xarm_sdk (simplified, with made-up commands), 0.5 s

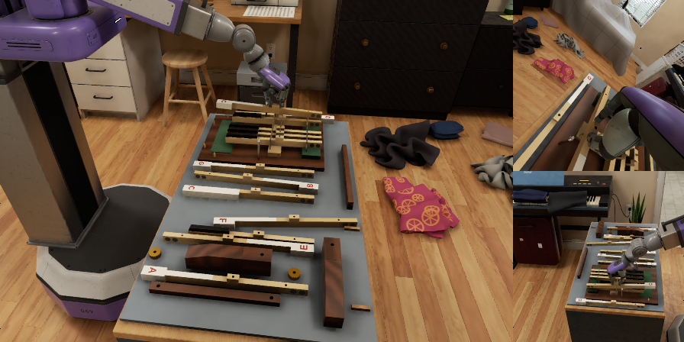R 631 93 105, -6 1 -100, 100 0 -6, 2, tips 15 32 121, 15 65 123, 7 32 71, -8 29 65, -17 31 57. Base. Camera 697 -987 663, -9 79 -61, 99 12 0
arm.set_servo_cartesian([630.9, 93.0, 104.7, -176.5, -0.8, 89.8])
arm.set_gripper_position(17)
arm.move_thumb(14.8, 31.7, 121.3)
arm.move_index(15.3, 64.9, 122.5)
arm.move_middle(7.0, 32.1, 70.6)
arm.move_ring(-7.7, 28.9, 64.5)
arm.move_little(-16.9, 31.4, 56.6)
base.move(0.0, 0.0, 0.0)

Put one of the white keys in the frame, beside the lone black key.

arm.set_servo_cartesian([627.6, 94.0, 93.5, -181.0, -1.0, 89.9])
arm.set_gripper_position(0)
arm.move_thumb(17.0, 50.8, 114.1)
arm.move_index(18.6, 43.7, 116.7)
arm.move_middle(7.0, 32.0, 70.3)
arm.move_ring(-7.9, 29.1, 63.5)
arm.move_little(-16.4, 31.5, 57.3)
base.move(0.0, 0.1, 0.0)
